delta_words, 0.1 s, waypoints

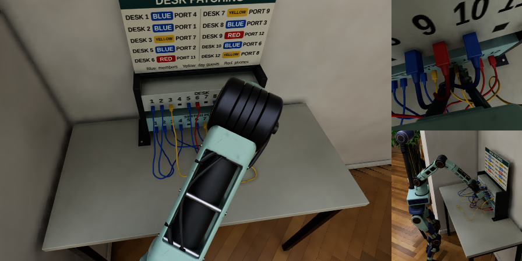R 120 723 645, -7 86 50, 99 0 14, 13. Base. Camera 820, 1 77 64, 100 -2 0

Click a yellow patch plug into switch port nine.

R near 3 tipaway 0 close 13 B500500500
